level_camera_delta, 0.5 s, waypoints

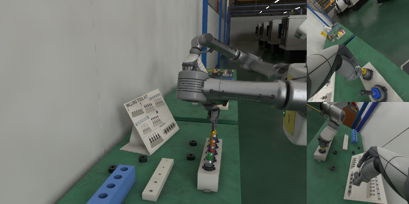R 212 272 1548, 0 100 0, -65 0 -76, 8, tips 17 34 123, 18 68 124, 7 47 80, -11 43 71. L 296 474 1285, 1 100 1, -43 1 -90, 0, tips 17 -38 134, 17 -61 135, 7 -49 68, -11 -47 60. Base. Camera 627, -1 25 97, 100 2 0

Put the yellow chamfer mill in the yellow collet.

R500500500500500500501t500500500i499500500m500500500r500500500 L500500500500500500508t499507500i499493500m500501500r500501500 B500500500
